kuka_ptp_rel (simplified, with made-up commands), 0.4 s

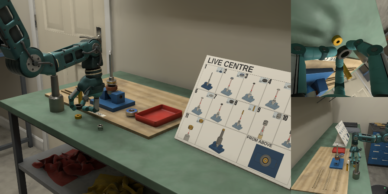R joints 2 16 80 -8 -96 -95, 468 46 46, -2 53 -85, -3 85 53, 27, tips 0 -14 136, 21 12 152, -23 14 154. Torso joints 829. Camera -484 -966 552, 76 56 -32, 59 -80 -1

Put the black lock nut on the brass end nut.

PTP_REL {A1 -0.12, A2 -0.67, A3 -0.48, A4 0.02, A5 0.98, A6 1.05}
GRIP(12.6)
